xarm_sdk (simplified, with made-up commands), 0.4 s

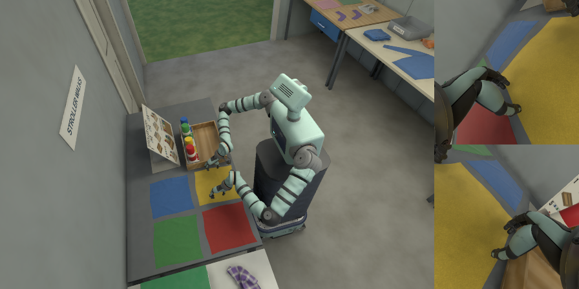R 462 -99 43, 0 0 -100, 100 -7 0, 49, tips 13 9 105, 18 71 105, 4 70 106. L 475 96 42, 0 0 -100, -100 6 0, 48, tips 12 -10 104, 18 -70 105, 4 -71 105. Base. Camera 565 791 1356, -10 -63 -77, -97 24 -7
right.set_servo_cartesian([462.0, -99.1, 43.3, -179.9, 0.2, 86.2])
right.set_gripper_position(518)
right.move_thumb(12.7, 8.7, 104.8)
right.move_index(17.6, 70.5, 104.8)
right.move_middle(3.8, 70.3, 105.6)
left.set_servo_cartesian([475.0, 96.5, 41.5, 180.0, 0.3, -93.6])
left.set_gripper_position(502)
left.move_thumb(12.3, -9.9, 104.1)
left.move_index(17.7, -69.6, 105.3)
left.move_middle(3.5, -70.6, 105.1)
base.move(0.0, 0.0, 0.0)

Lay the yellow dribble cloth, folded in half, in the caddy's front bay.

right.set_servo_cartesian([461.8, -99.8, 37.7, -180.2, 0.1, 86.2])
right.set_gripper_position(526)
right.move_thumb(12.7, 8.0, 104.7)
right.move_index(17.6, 70.8, 104.7)
right.move_middle(4.1, 70.5, 105.6)
left.set_servo_cartesian([474.9, 96.1, 35.8, 180.2, 0.2, -93.6])
left.set_gripper_position(526)
left.move_thumb(12.3, -8.3, 104.1)
left.move_index(17.7, -70.3, 105.3)
left.move_middle(3.5, -71.0, 104.9)
base.move(0.0, 0.1, 0.0)
